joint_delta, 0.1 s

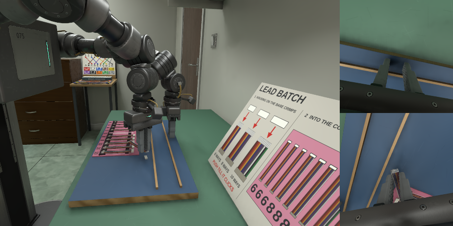R joints 107 20 -126 95 -59 13 29, 551 -194 61, 0 1 -100, -70 -71 0, 13. L joints 92 -20 -132 32 -66 37 -23, 638 -4 33, 0 0 -100, 14 -99 0, 28. Torso joints 642. Camera 625 -760 339, 1 96 -28, 100 0 2

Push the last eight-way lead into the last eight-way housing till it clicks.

R503506492533510486222487 L499499498498501501500500 T501
